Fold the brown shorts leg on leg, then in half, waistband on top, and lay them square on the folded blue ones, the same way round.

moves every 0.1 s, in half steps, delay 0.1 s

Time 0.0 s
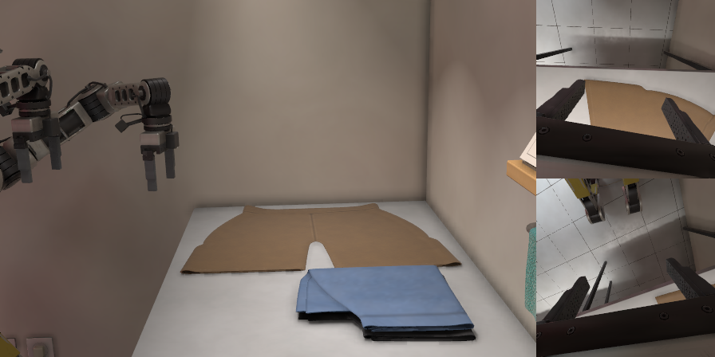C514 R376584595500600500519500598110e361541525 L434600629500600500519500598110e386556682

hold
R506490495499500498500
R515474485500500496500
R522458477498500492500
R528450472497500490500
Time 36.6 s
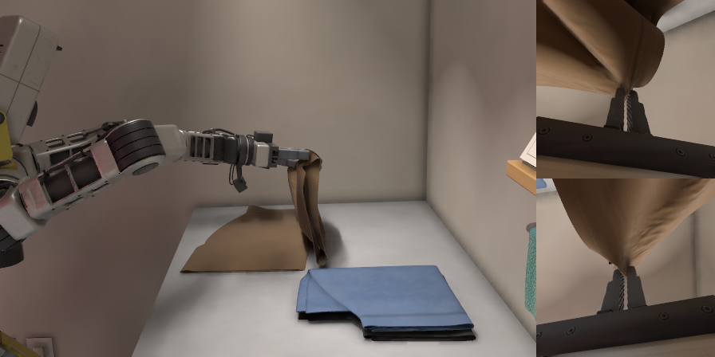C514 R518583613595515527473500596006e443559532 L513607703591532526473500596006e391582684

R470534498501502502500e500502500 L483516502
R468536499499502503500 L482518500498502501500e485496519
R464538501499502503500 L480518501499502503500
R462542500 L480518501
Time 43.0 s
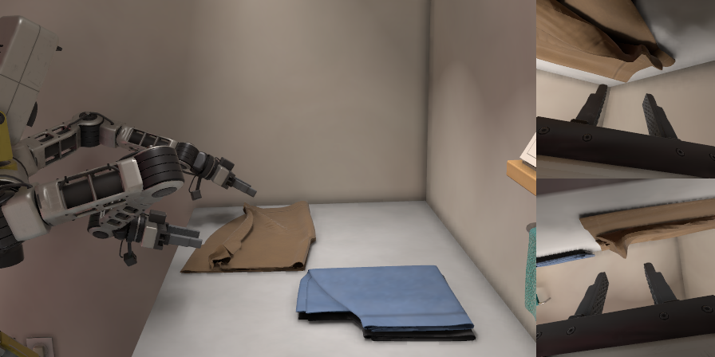C514 R455625608592534521478500598052e447570548 L482623701577559525469500595052e371573701

R482442496493496526500e479432450 L481444458491492527500
R493438495493496526500e478440440 L488444459491492525500
R500442496493496526500e483460437 L494450463490490521500
R508454498494496523500 L499460467493490517500
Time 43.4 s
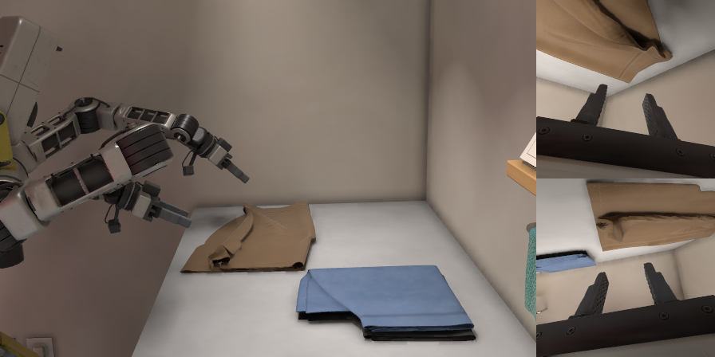C514 R451612607582552521475500597052e443558536 L478611692563573525463500593052e374564695

R509466500496496518500 L500474478496492513500
L501488488497496506500
R502496499
R501500502 L501500502
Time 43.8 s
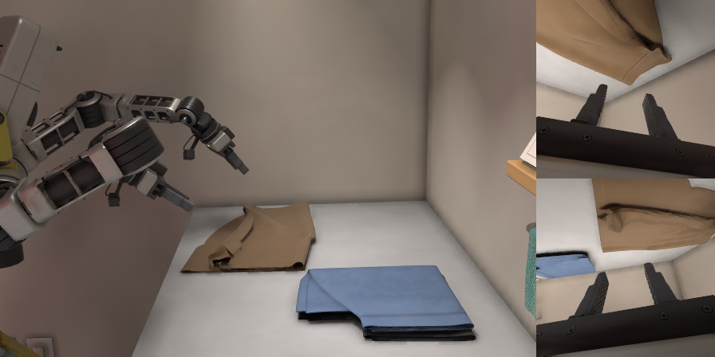C514 R453606606576561522473500596052e442557531 L478606688556579525459500591052e377562692

hold
R504500503499500503540 L502502499500500500528
R513502507499502507540 L505506493499502503500
R523506513498506514540 L510512484498504505500
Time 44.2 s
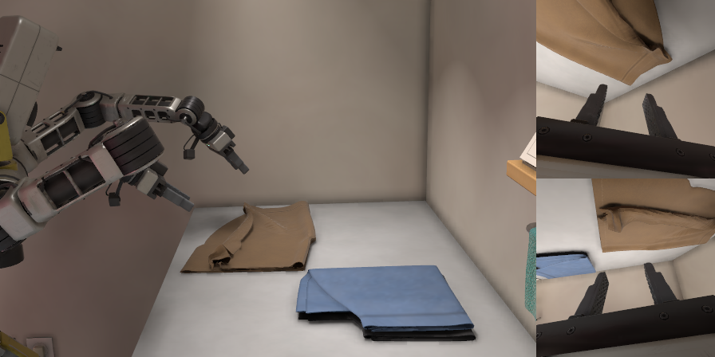C514 R453606607575563521473500596069e442557531 L478606688556579525459500591077e378562691

R530508518497508520518 L512516480498506505500
R533510521498508522500 L514518479498508505500
R533514521497508524500 L513520477497510508500
R536518522496510527500 L514524475497508508500
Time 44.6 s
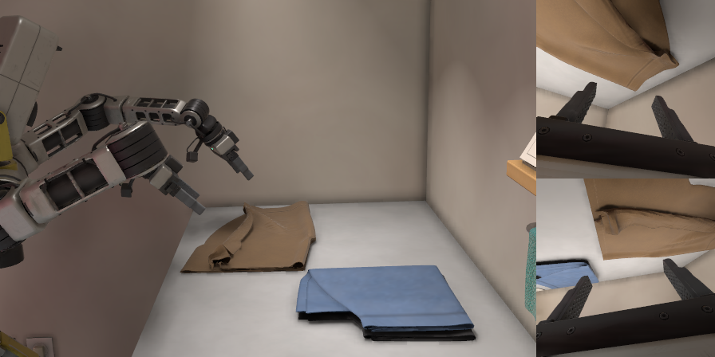C514 R460608611566573516479498598102e444560534 L481610683554582521464500593080e382565689

R537522524496510527500e507512526 L517528476497508508500
R539524523497512529500 L516530474497510508500
R538528521497512529500 L516532474497510511500
R536532522495512530500 L517534476497510511500
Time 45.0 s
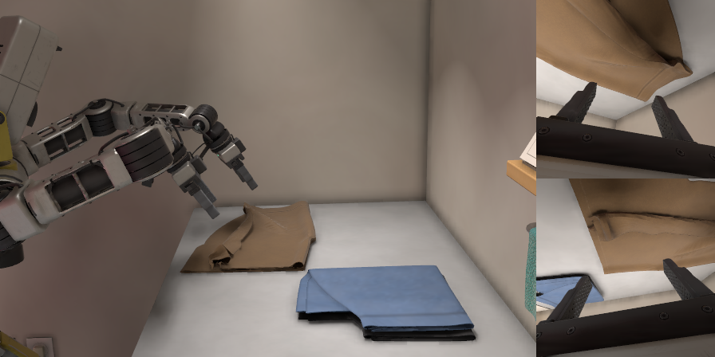C514 R468613616550586508488498599102e445564540 L484616678549586516470499596080e388569684

R536534522496512531500 L516538478497512511500
R535534520496512531500 L516538478497510508500
R534536518496512531500 L516540478497510508500
R533540516497512529500 L517542480497510508500
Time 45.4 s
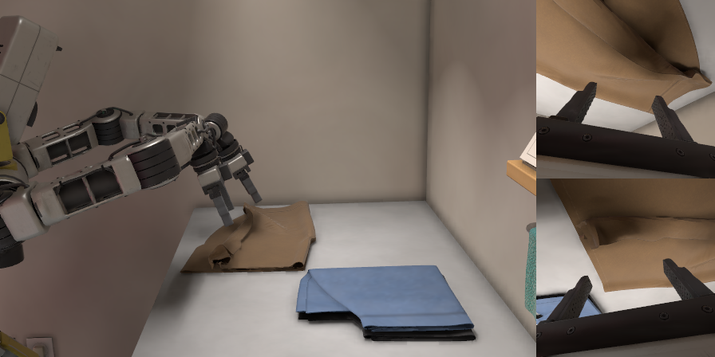C514 R476620620528596501497499600102e447571550 L488624673544589510478500598080e393575679

R533548516500510527500 L516544483497508508500
R532556517502508526500 L514544484499506507500
R525558514501508524500 L510542488499506507500
R515552508501508520500 L504536495500506504500
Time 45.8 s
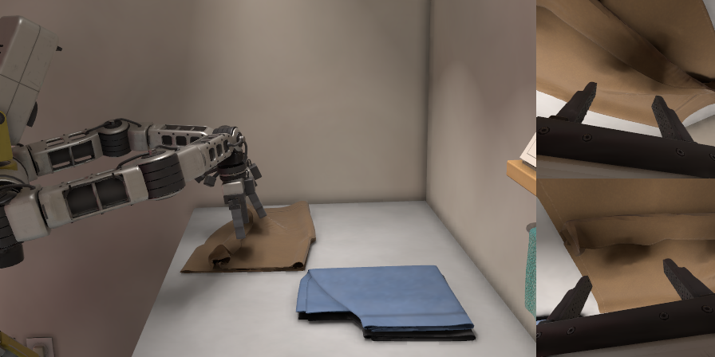C514 R482632624507600500504500600102e447581561 L491634669539592506484500599080e398582672

R506542503501504511500 L502528499
R503532501 L500520500
R500524500e502506499 L500516500
R499520498e503500501 L500512500
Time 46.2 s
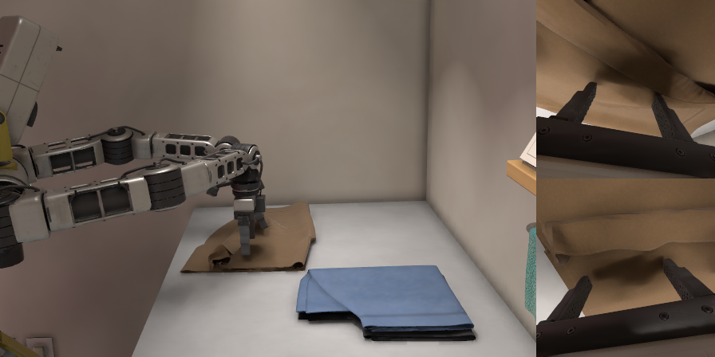C514 R484640625500600500506500600102e446585563 L491639669537593505486500599080e399584672

L500506500
hold
hold
hold
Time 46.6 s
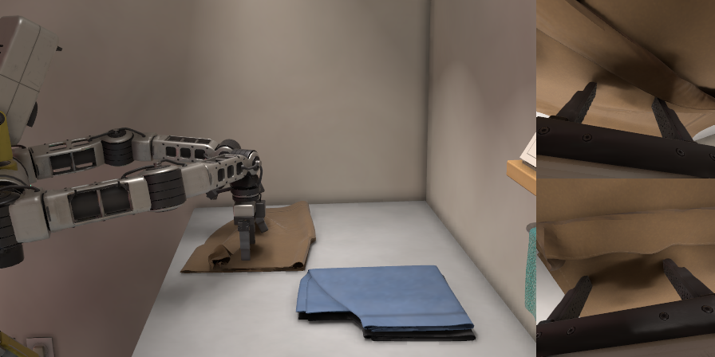C514 R483642625500600500507500600102e446585563 L491641669538593506486500599080e399585672

R489500501499502503500 L489500501499502507500
R480500501500502504500 L479500499498502513500
R476500501500500504500 L474500498498502514500
R477500499500500504500 L475500500498504514500
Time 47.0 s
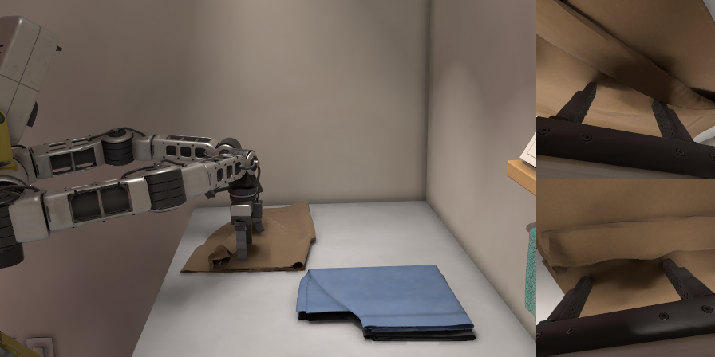C514 R480642625498600500507500600102e447585562 L488641669531595504487500599080e399584672

R477500499500500504500 L473500500497504515500
R476500501501500506500 L475502500498504514500
R474498502 L475500500498502513500
R476498501500500504500 L475498500498502513500
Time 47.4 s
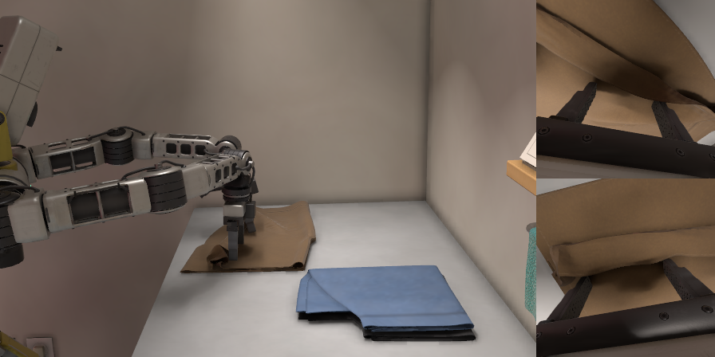C514 R475642625494600500507500600102e447585559 L482641668521598502490500599080e399584672

R478498500500500504500 L476496501499504512500
R477498499501500506500 L476496501500504513500
R477496499501500506500 L475496500500502513500
R478494500500500504500 L477496499499502512500
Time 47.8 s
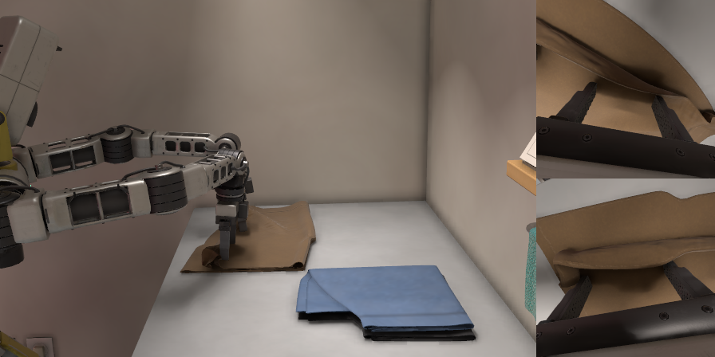C514 R470641625491600501507500600102e448585558 L477640669512599501492500600080e398583672

R487496500499500503500 L485498501499502507500
hold
R500502500
hold
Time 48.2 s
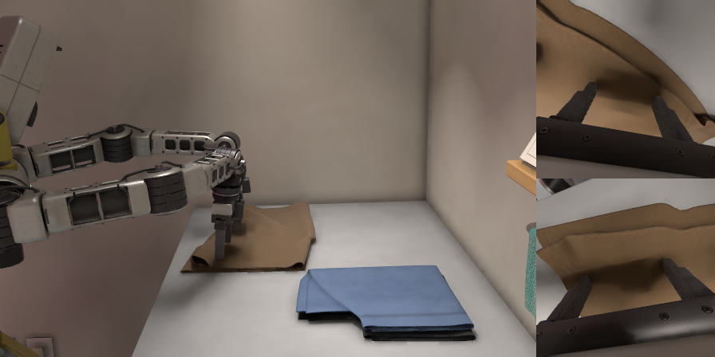C514 R468641625489599501507500600102e448585557 L475640669508600501493500600080e398583673

hold
R500500500
hold
L500502500
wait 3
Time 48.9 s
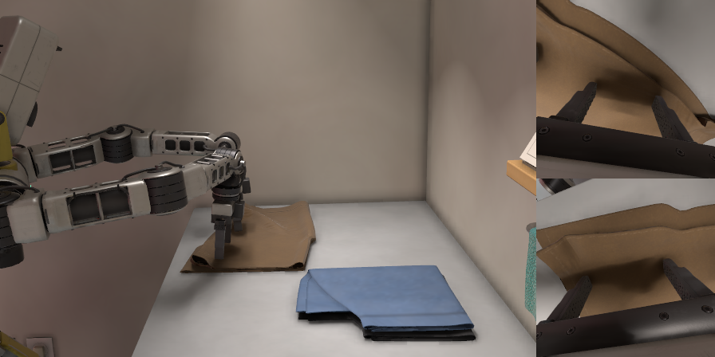C514 R468641625489599500507500600102e448585557 L475640669508600501493500600080e398583673

R507488496502496499460 L499492498500496500500
R515474494502492499460 L499482498500492500500
R522464491503490496463 L500474496500492500500
R524460490503490496500 L499472494499490498500
